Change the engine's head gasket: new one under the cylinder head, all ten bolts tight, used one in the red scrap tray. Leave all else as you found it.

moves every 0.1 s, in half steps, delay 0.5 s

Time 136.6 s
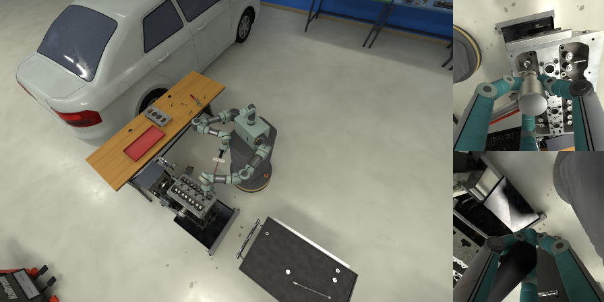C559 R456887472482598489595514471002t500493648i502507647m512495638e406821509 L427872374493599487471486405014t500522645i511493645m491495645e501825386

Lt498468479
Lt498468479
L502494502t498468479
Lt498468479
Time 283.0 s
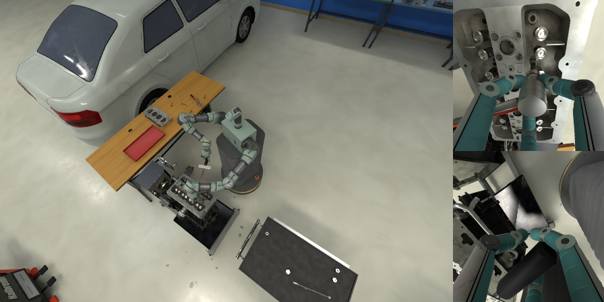C559 R412901465482597487598517492018t500490647i510506647m488528649e379803511 L397885366493599492488491401015t500524645i513497646m492496645e468844382

R433494511498500500500i498500500m516444483 L502496500502488500500
R433494511498500498500m518441481 L502496500500488500500
R433494509498500498500m519439479 L502496500500488500500t499465479i471520474m528527469
R433494509498498498500m518437477 L502496502500488500500
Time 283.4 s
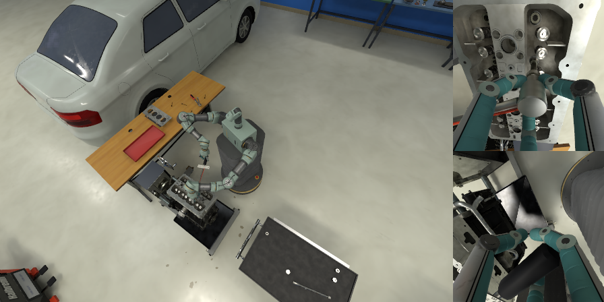C559 R408901466481597486598519497021t500490647i510505647m488533648e377804516 L397885366493599492492492401015t500524645i513497646m492496645e468843382

R433494509498498498500m518438477 L502496502502488500500
R433494509498498498500 L502496502500490500500
R433494509498498498500i496501499m517439477 L502496502500490500500i470519473
R432494507498498500500m517439476 L502496502500488500500
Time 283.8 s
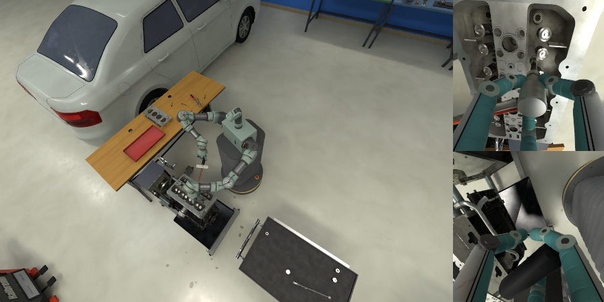C559 R403900466481597486598520503021t500490647i509505647m489534647e376805520 L397885366492599493498493400015t500524645i513497646m492496645e467843382

R428494505498498500500 L500496502502488500500
R426492504498496500500i495502498 L500496502502486500500
R420492502498494498500 L500496502502486502500
R416490501500494500500 L500496502502484502500t499465479m527528468
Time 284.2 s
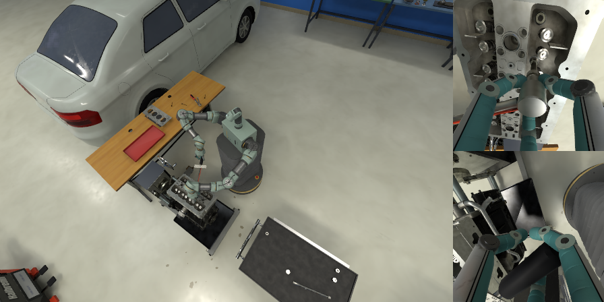C559 R397900466481597486598520508020t500490647i511504647m492532647e374807526 L397885366492599493503493400015t500524645i513497646m492496645e468843382

R409488499500492500500i495503499 L502496502502482502500
R405488496500490500500i494503499 L500496502502482502500
R399486492498488500500i494504499 L500496502502480502500
R394484491498488502500i493504499 L500496500502478502500
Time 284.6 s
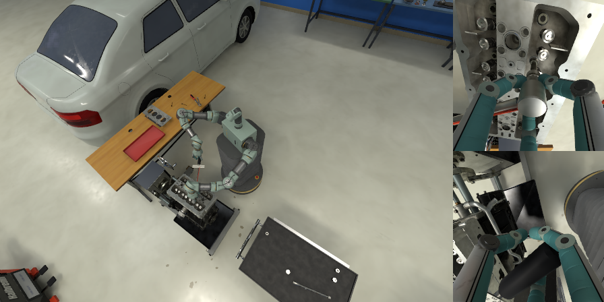C559 R391899466481597485597521513019t500490647i511504647m493531646e373808529 L397885366492599493508494401015t500524645i513497646m492496646e468843382

R390484487498486502500 L500496502502476502500t499465479i470518474
R387482482500486502500i492505498 L500496502502476502500
R383480476500484502500 L500496502502474504500
R380480470500482502500i491505497 L500496500504472504500
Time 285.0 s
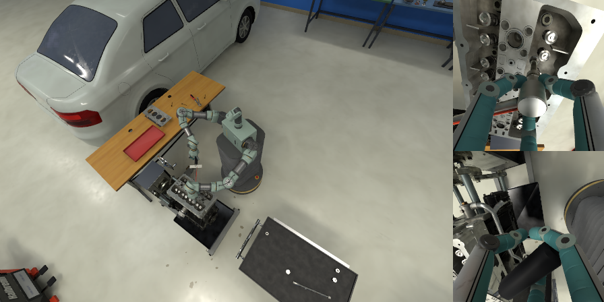C559 R383898465481597485595522522019t500490647i511504647m494530646e371810534 L396885366491599493517495402015t500524645i512497646m492496646e468843382

R378478465500480504500i490505497 L500496500504470504500
R377476459500478504500i489505497 L500496500504470504500
R376474453502478504500 L500496500502470504500
R380474446502476504500i488504497 L500496502504470504500
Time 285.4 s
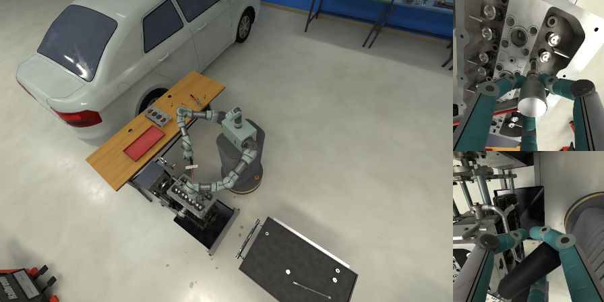C559 R370897462482597483592523533019t500490647i511504647m495529645e370814537 L396885366490599493529496404015t500524645i512496646m491496646e469842381

R392474447502478504500m511457479 L500496502504470504500
R408474449500482504500i496499498m510465479 L500496502504474504500
R427476459500488502500i504495500m509470482 L500496502502480504500
R444478468498492502500i506495501m508472483 L500496502502486502500
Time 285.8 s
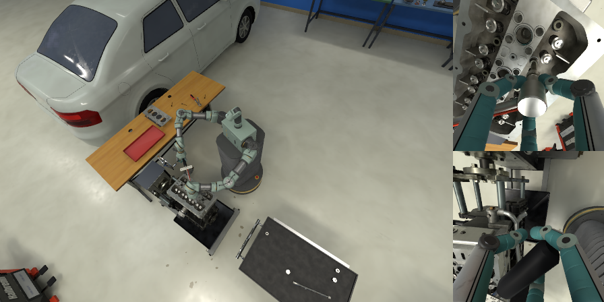C559 R354895457482597482585524547014t500490647i512505647m497522645e368819535 L396885365489599493544499410015t500524645i512496646m491496646e469842381

R464482480t500505498i504499501m507473484
Rt500506498i502499501m506474485
Rt500507498m505475487
Rt500507497m504476488
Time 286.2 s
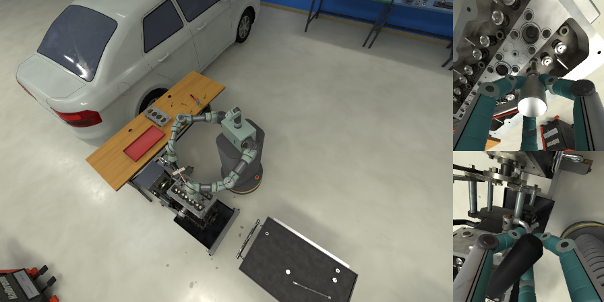C559 R338892448483597481575525561003t500487648i502510645m496498642e368824526 L396885365488599493559501419015t500524645i511496646m491497646e471841380

Rt500508497m504477489
R490488499t500508496m503478489e505494485 L502496504500500502500
R505488510498510498500t500508496m502479490 L505494506498506502500
R518488520498516496500t500509496m501480491 L507492507494510505500
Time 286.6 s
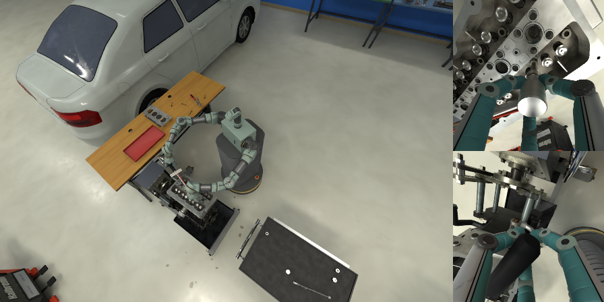C559 R332891444483597480571526565005t500486648i508506647m495496643e368826521 L396884365488599493563502423015t500524645i511496646m491497646e471841380

R520482522m500481492 L507486507
R510476515t500509496m501485494 L507480507498506502500
R503468508t500510495m500486495 L507472507
R503466508500506498500m499487496 L507468507
R516472514500510498500m497486496 L507472507498504500500
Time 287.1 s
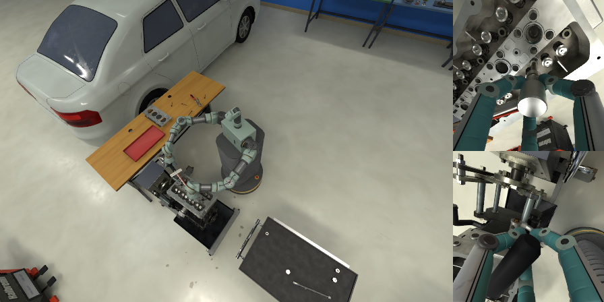C559 R333891445483596480572526564004t500487648i508506647m494497643e368824523 L396884365487599492562502422015t500524645i511496646m490497646e472841379

R533482527498514498500t500512494m496488497 L507480505498510500500t499465479i472520474m530526467
R548492535498518498500m495489498 L506486503498516498500
R558500540498520496500t500513494m495491498 L506490501500518498500
R569506543498522496500t500513494m494492499e502480534 L506492501498520496500
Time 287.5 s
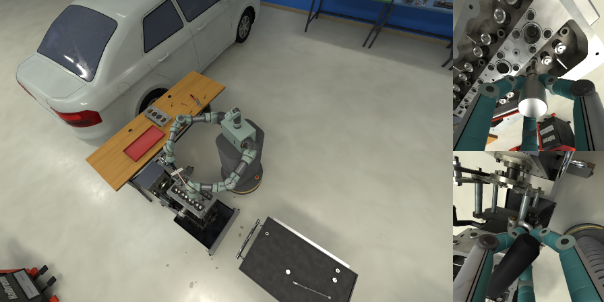C559 R335890447483597480575526561004t500487648i508506647m494497643e368823525 L396883365486599492559502420015t500524645i511495646m490497646e473841378

R579508544497526494500m494493500e504476534 L506494501498524496500
R589508545495530494500t500512494m495493500e507470531 L506496503496528496500
R601510546497532494500t500512494m495494500 L506494503498530496500
R613512544497536494500m496494500 L507496505498532496500
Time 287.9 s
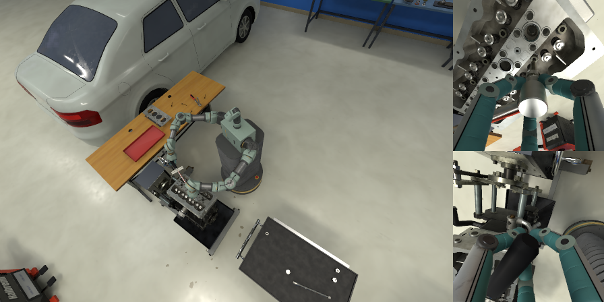C559 R340887451482597481579526555004t500487647i508506647m493497644e368819532 L396880366486599492554500416015t500524645i510495646m490497646e473839378

R625512541497538494500m497495500 L506494503498534496500
R631512537495538494500m498495500 L506494503496536496500
R634512530495538494500m499495500 L506494503495536494500
R635512522497538492500t500508496m499495500 L504494504495536494500t499465479i473521475m530525467
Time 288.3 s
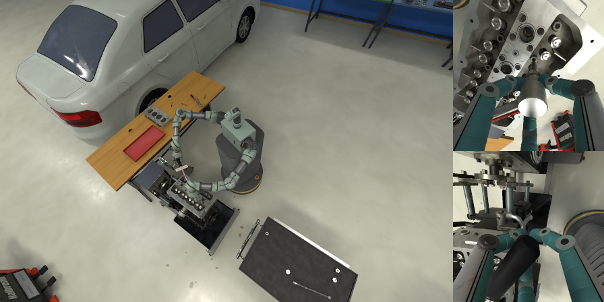C559 R351889457482597482586524545004t500489647i508506647m490499645e369815537 L397880366487599492544498410015t500524645i510495646m490497646e473839378

R634512516497540492500m500495500 L504494502497536494500
R636510508497538492500t500507497m501496499 L504494502497536494500
R637508500497538494500m502495498 L506494501497536494500
R638508494497538494500t500506498m503495498 L506494503496536496500
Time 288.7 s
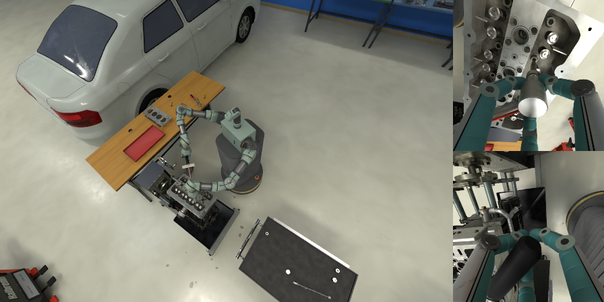C559 R374892465481597483595523523003t500493645i508506647m489502647e372808538 L397880367488599493522495403015t500524645i510495646m490497646e472840379

R633508488495538494500t500505498 L508494503496536496500
R609504489495532494500t500504498m503495498 L506494503498530496500
R579502490498524496500t500503498 L506494503498522496500
R552498493500516496500m503495497 L502494504498514498500
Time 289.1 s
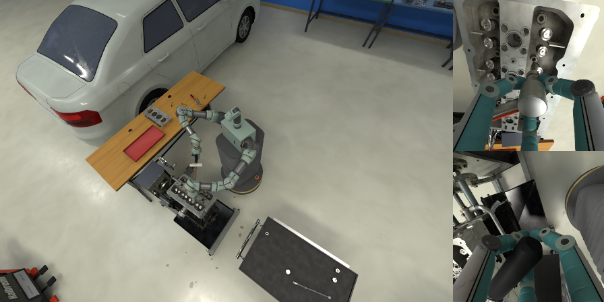C559 R397895468481597486598519502003t500493645i508506647m489504648e377801524 L398880367490599493500493400015t500524645i511495646m490497646e471841380

R536498496500512496500t500502498 L500494504498510498500
R522496498m503496497
Rt500502499 L502494504
R504496504t500502499
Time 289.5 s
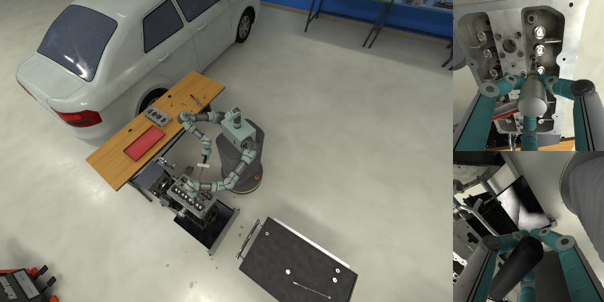C559 R416897466481597487597517483003t500493646i509506647m490505648e385796508 L398880367491599493481491402015t500524645i511495646m490497646e471842380

Rt500501500
R502496504m502497499
Rt500501499m502498499
R502502502498500500500t500501499 L502498502
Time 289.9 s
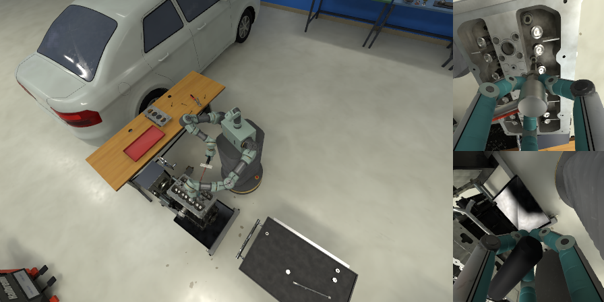C559 R424897464482598488596515476003t500492645i509506647m491504646e390794500 L398880367492599493474491404015t500524645i511495646m490497646e470842380

R502510500498500498500 L502502502498500498500t499465479i473522475m531525467
R500512500 L502506502
R500510500t500501500m502498500 L502506502
R500506500m502499500 L502504502
R502504502 L502502502
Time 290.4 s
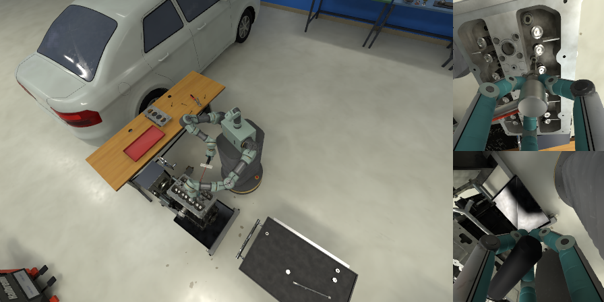C559 R424897464482598488596515475003t500491646i509506647m491504646e390795500 L398880367492599492474491404015t500524645i511495646m490497646e470842380

R502504502 L502502502
R500506502 L500504502
R500508502 L500506502
R500508502t500502499m501498499 L500506500
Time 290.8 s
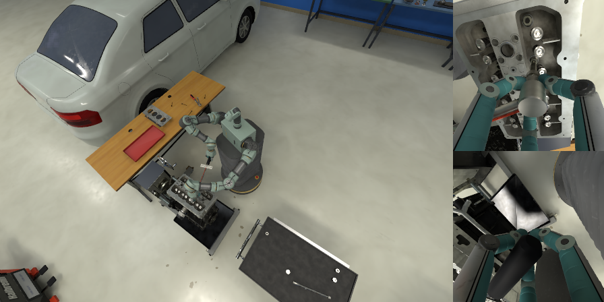C559 R424900463483598488596514475004t500490647i509506647m492504646e389797499 L398882366493599492474490404015t500524645i511495646m490497646e470843380

R500504502498500500500
hold
Rm500497499
hold
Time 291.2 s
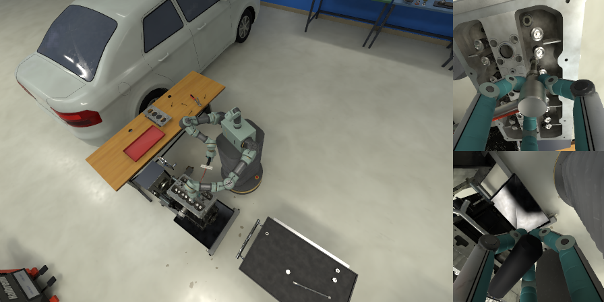C559 R424902463483598488596514475004t500490647i509506647m492505647e388799498 L398884366493599492474490404015t500524645i511495646m490497646e470844380

hold
R481494508500496502500t500502499 L500496504500494500500t499465479i474522475m532524466
R461494512500490504500 L498496504500488498500
R443492516500484504500 L498496504502484498500
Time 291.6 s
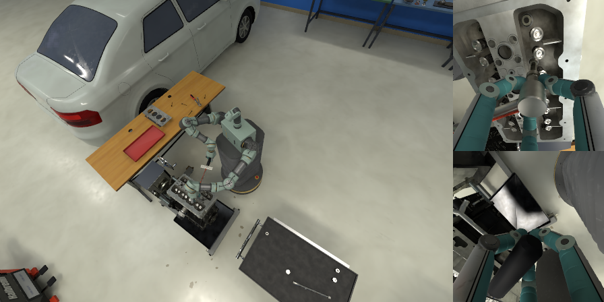C559 R424903463483598487596514475004t500490647i509506647m492505647e388800497 L398885366493599492474490404015t500524645i511495646m490497646e470845381

R435492517500484504500 L498496504502482498500
R427492516500482504500t500499501m501492498 L498496502502480500500
R419492514501482506500m503488498 L500496502500480502500
R411490513501482506500i500499499m504482496 L500496500502478504500
R403490512502482504500t500499500m505478495 L500496500502476504500
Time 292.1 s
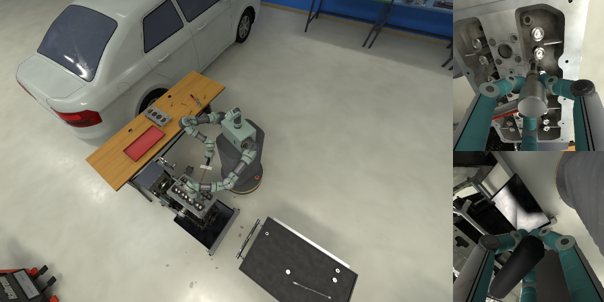C559 R420903464482598487597515480006t500491646i509506647m491511647e385801502 L398885366494599491479490403015t500524645i511496646m491497646e469844381

R396488507502480502500i499498499m506475494 L500496500502474504500
R392488503502478502500m506474494 L500496500502474502500
R387486500500478504500m506473494 L500496500502474504500
R385484496500476504500m506474494e468546580 L500496500502472504500
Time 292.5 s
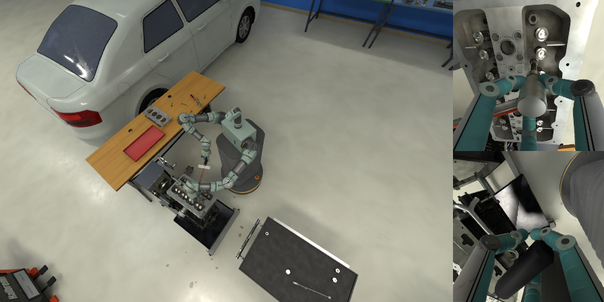C559 R409902466481597486598518493014t500490647i510506647m489522649e379802513 L397885366493599492490491401015t500524645i512496646m491496646e468844382

R380482490500474504500i498500500m506477493e469556572 L500496500502470504500
R378482485502472504500i499501500m504478493e474554557 L500496500502468504500
R377480479503472506500i500501500m503481493 L500496500504468504500
R380478472501472506500m502484494 L500496500505468506500
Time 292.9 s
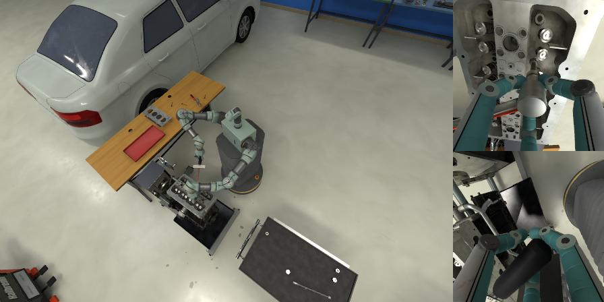C559 R395901467482597485598519506009t500490647i510504646m491515647e375804523 L397885366493599492503492400015t500524645i512496646m491496646e469843381

R384476466501470506500t500502499 L502496500505470506500
R387476461500470504500t500504499m501488496 L500496500503470506500
R391476457502470504500 L500496500502470504500
R397476453502470504500t500506498m500490497 L500496500502468504500
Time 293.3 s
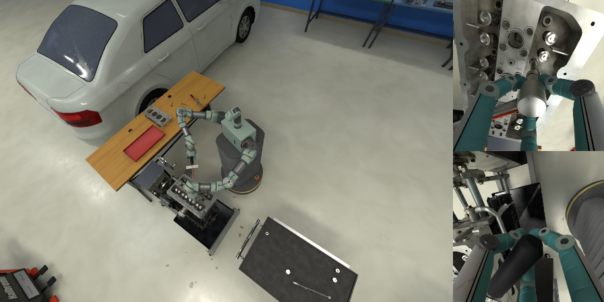C559 R376899465482597484595521522003t500489647i508505646m493501645e370812535 L396885366492599492521494402015t500524645i512496646m491497645e469843381

R402476448501470506500t500507497m501494497 L500494500505470506500
R408476447501472506500t500508496m501495498 L500494500505470506500
R429478455500478504500t500509496m501496498 L502494500503478506500
R450482467500486502500m500497499 L502494500502484504500
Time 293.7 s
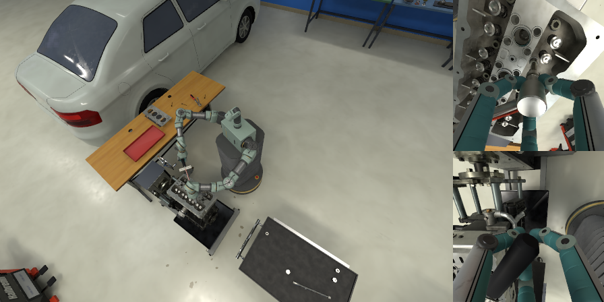C559 R356896459483597482589523540006t500486648i509505646m492497645e368817537 L396885365490599493539497408015t500524645i512495646m491497645e470842380

R472486481498492502500t500508496m499495499 L502494502500490502500
R485490490498496502500m499496499e504504477
R498492500t500508497m499496500 L504494504498500502500
R507490507m500497500 L507492507497504506500
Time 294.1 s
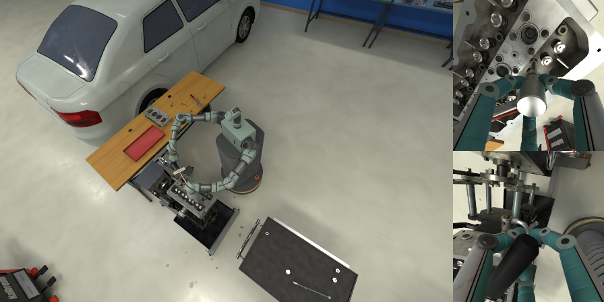C559 R339893450483597481579524556005t500487648i509505646m492498645e368823530 L396885365489599493556500417015t500524645i512495646m491497645e471842380

R511484511498504500500m500498500 L507486507
R509478509m501498499 L507478507
R507472507m501498499 L507472507
R509468509 L507468507500502500500
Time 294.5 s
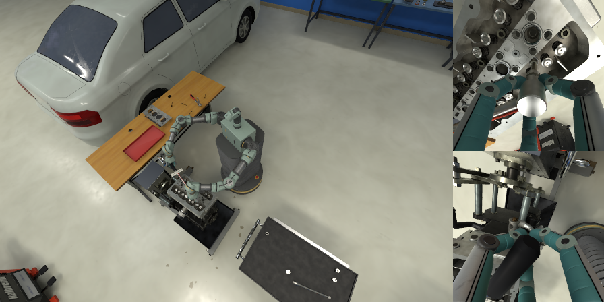C559 R334892446484597480576525561004t500489646i509505646m491500645e368825524 L396885365489599492561501421015t500524645i512495646m491497645e471841380

R522466518500506500500t500504497 L507464507500506500500
R537466528500512498500 L507460507498510498500
R552468537500516498500t500503498 L509458507498516498500
R561472542498520496500 L509458509498520498500
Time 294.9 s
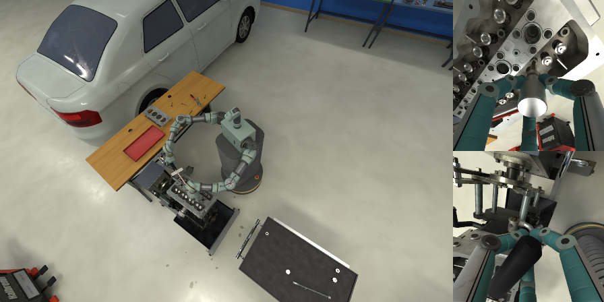C559 R335890447484597480576525560003t500491646i509505646m491504646e368823525 L396883366486599491560501420015t500524645i511495646m491497645e473841378

R573474547498522496500t500502499e509460543 L509462509498522498500
R582478550498524496500m500497499 L509464507498524496500t499465479m530525467
R594484551498528496500t500502499 L507468507498528496500
R604492549497530494500t500501500m500497500 L507474505497530494500
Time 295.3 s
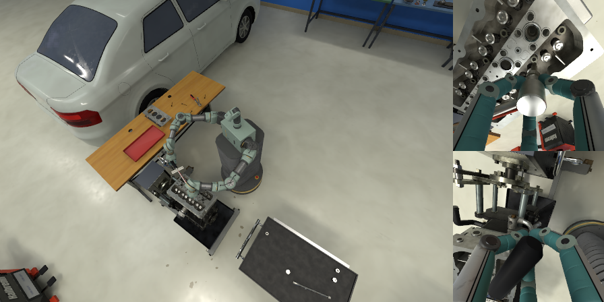C559 R338886450483597481578525557003t500492645i509505646m491505646e369820528 L397878366486599491557500418015t500524645i512495646m491497645e474838378

R615502546497534494500 L507484505497534494500
R623508541497534494500 L506490503497536494500
R630512535497536494500e519456490 L506494503498536496500
R634512528497536492500t500502499e523452471 L508496501498536496500
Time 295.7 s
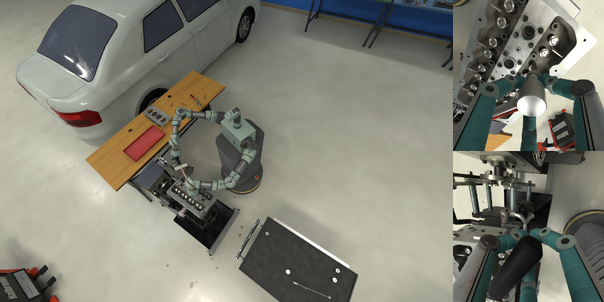C559 R350882457482597481585525546003t500492646i509505646m491505646e370813537 L398872367487599491546498411015t500524645i511495646m491497645e473835378

R635510522497538492500e525450453 L506496503495536494500
R636510516495538494500 L506496503495538494500
R636510508495538494500 L504494504495538494500
R637510502495538494500t500501499m500497499 L506494501498536496500
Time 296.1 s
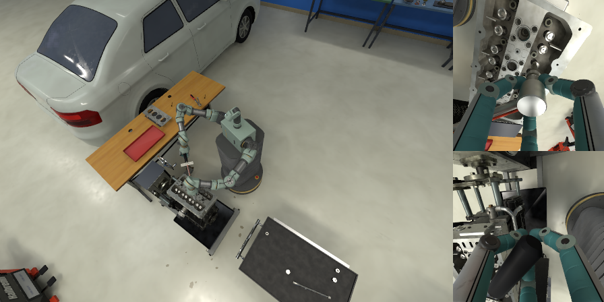C559 R372884466481597483594523526004t500490647i509505646m491505647e373805542 L398870368489599492524495403015t500524645i511496646m491497645e472834379

R636508492497538492500 L506494501498536496500
R631506488497536492500 L506494501497536494500
R607504487497530494500 L506494503498530496500
R579502490498522496500t500502499m500497499 L504494504498522496500
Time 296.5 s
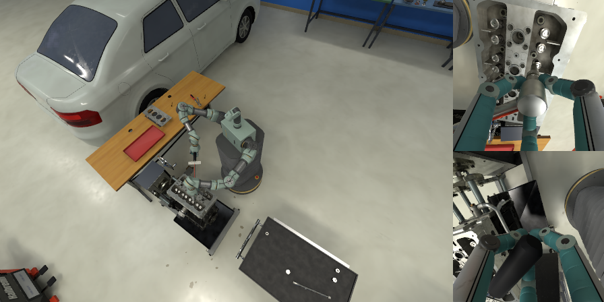C559 R395886469481597485598520504004t500490647i509505646m491505647e378795533 L399871368490599492502492400015t500524645i511496646m491497645e471835380

R552498493498516496500 L504494504498514498500
R538498494498510496500 L502494504498510498500
R522498500
R512496501
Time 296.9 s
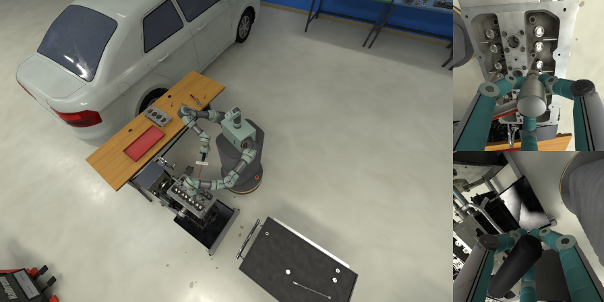C559 R415888467481597487597517485004t500490646i509505646m491505647e386789517 L399871368491599492484491402015t500524645i511495646m491497645e471836380

R504496504500502500500m500498499
hold
hold
B499500500
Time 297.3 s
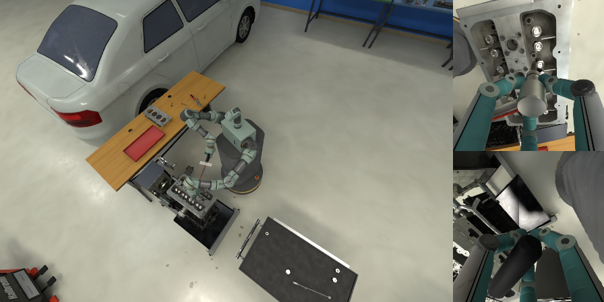C559 R424889465481597488596515476004t500490646i509505646m491505646e394785506 L399871368492599492475490404015t500524645i511495646m491497645e470836380

Rt500502500 B491497500
B477491501
Rm501497500 B462485502
R510490515 B455483502
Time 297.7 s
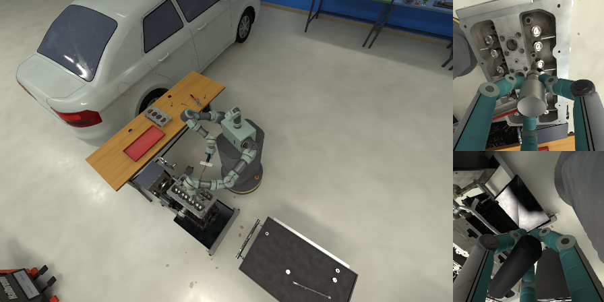C559 R425889465481598488596515475005t500490646i509505646m491505646e395785505 L399871368492599492474490404015t500524645i511495646m491497645e470836380

B457484501
B468488500
Rt500503498
hold
